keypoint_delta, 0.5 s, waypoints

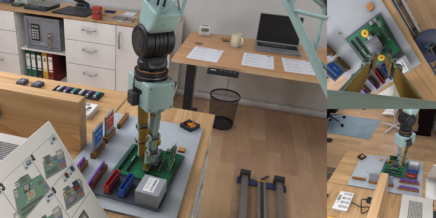R -9 583 868, 0 100 0, 51 0 -86, 31. Base. Camera 682, 3 45 89, 100 -7 0

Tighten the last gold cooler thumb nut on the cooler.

R500500500477500467524500532 B500500500
